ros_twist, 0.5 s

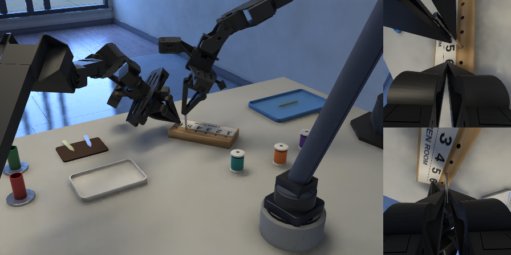R 366 -70 71, 24 36 -90, -80 60 2, 4. L 403 -71 31, -24 -61 -75, -42 77 -49, 0. Camera -310 451 445, 70 -56 -44, -63 -78 -1

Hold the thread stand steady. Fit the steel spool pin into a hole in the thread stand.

right_twist: {linear: {x: 0.000, y: 0.000, z: -0.006}, angular: {x: 0.00, y: 0.00, z: 0.00}}
right_gripper: {position: 0.000}
left_twist: {linear: {x: 0.000, y: 0.000, z: 0.000}, angular: {x: 0.00, y: 0.00, z: 0.00}}
left_gripper: {position: 0.000}
